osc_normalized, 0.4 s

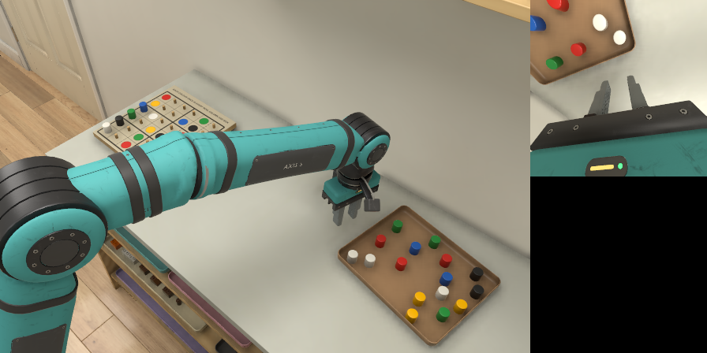R 808 97 81, 0 0 -100, -100 -6 0, 30. Camera 364 -394 886, 31 61 -73, 89 -45 0

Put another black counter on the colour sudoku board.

[0.328, -0.497, 0.001, 0.000, -0.007, 0.012, 0.45]
